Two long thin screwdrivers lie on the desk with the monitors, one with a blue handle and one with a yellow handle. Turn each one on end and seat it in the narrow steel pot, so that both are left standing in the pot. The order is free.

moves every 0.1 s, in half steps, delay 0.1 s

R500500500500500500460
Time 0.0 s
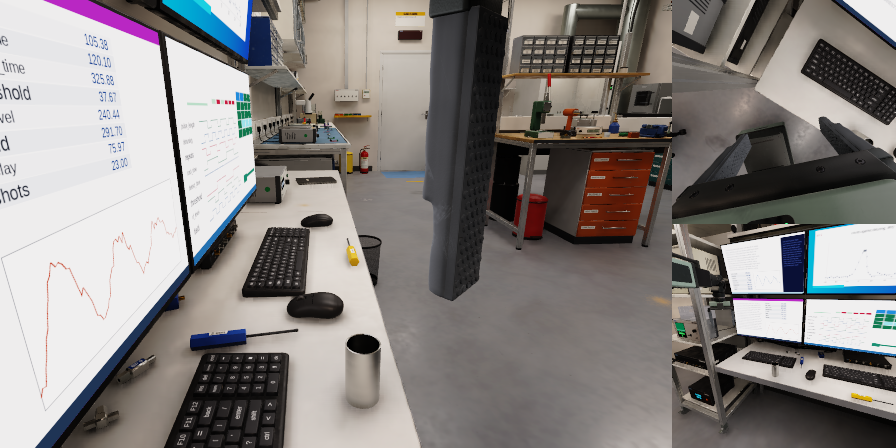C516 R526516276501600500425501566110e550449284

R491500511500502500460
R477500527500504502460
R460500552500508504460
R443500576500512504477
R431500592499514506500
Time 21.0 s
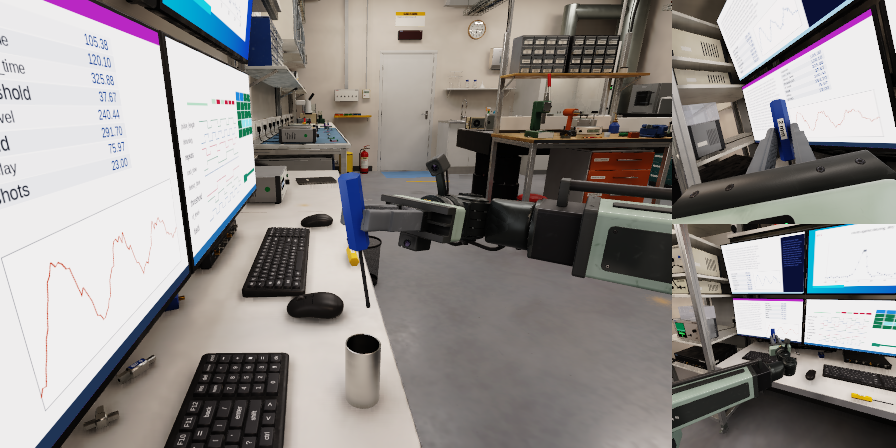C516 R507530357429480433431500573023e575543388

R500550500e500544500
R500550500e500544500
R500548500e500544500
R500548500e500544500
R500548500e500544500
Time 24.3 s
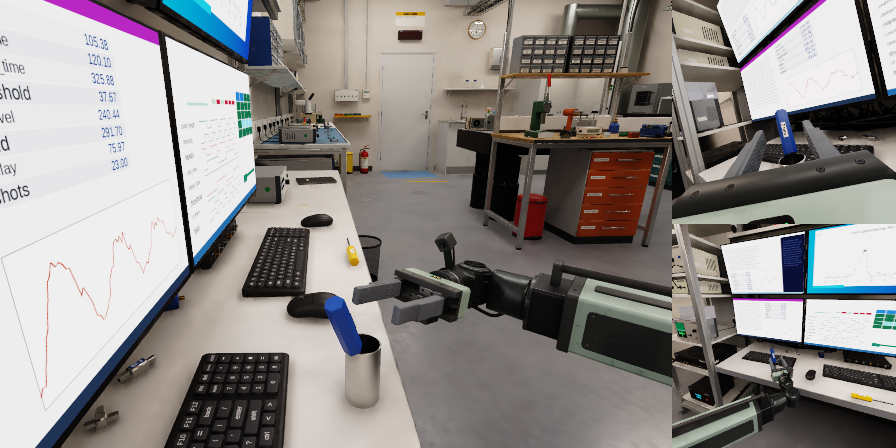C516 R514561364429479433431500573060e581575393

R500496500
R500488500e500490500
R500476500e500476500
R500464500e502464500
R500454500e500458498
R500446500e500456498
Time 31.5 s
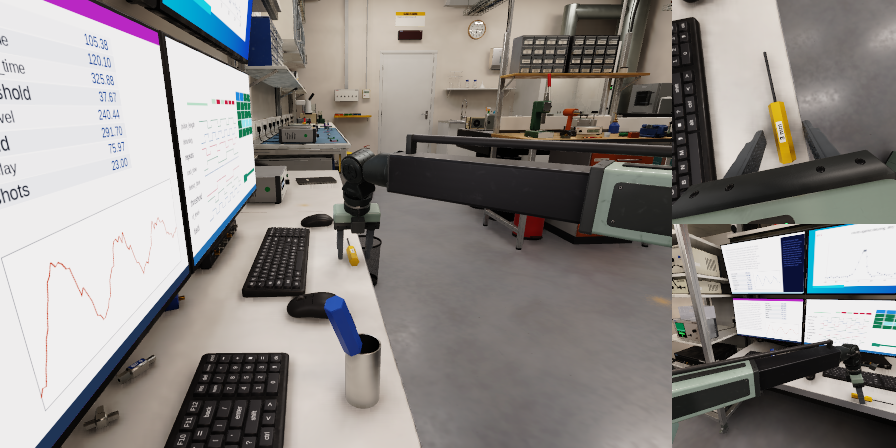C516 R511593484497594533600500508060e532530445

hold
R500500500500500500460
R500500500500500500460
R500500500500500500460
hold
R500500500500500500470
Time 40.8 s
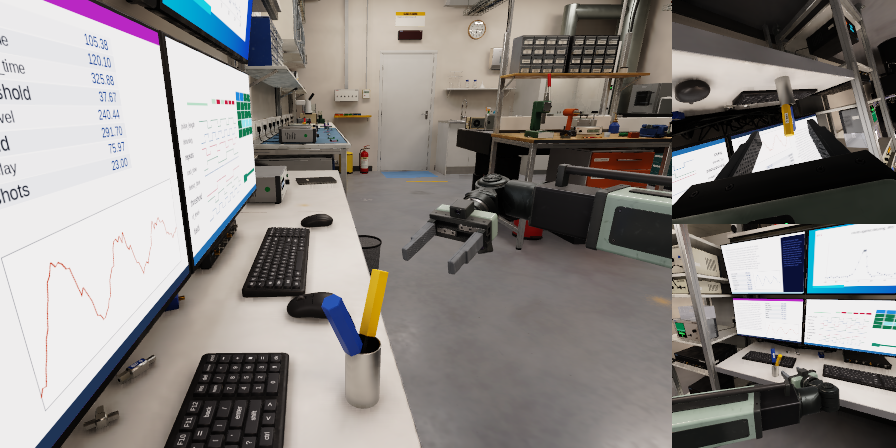C516 R540559398435526428574500433074e596542424

R511500509
R503500504
hold
hold
hold
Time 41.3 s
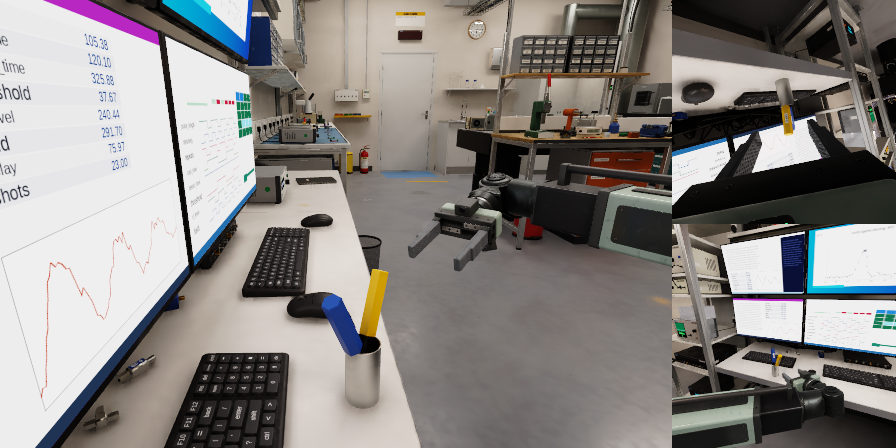C516 R542559400436526428574500433074e599542427

hold
hold
hold
hold
hold
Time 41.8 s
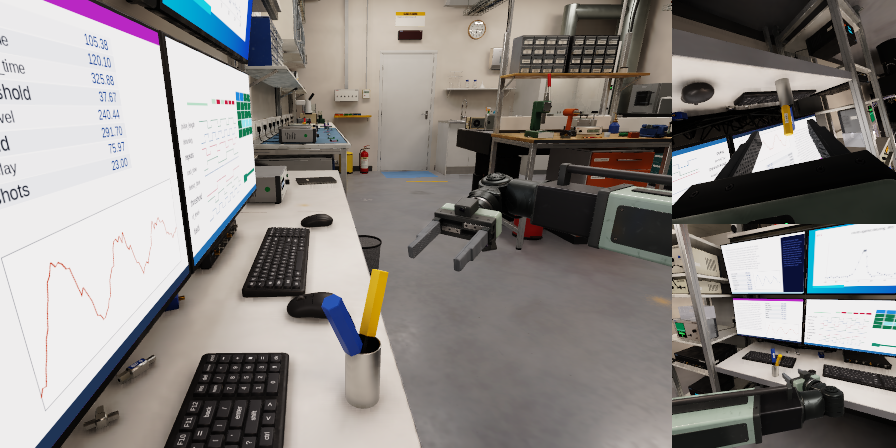C516 R542559400436526428574500433074e599542427

done
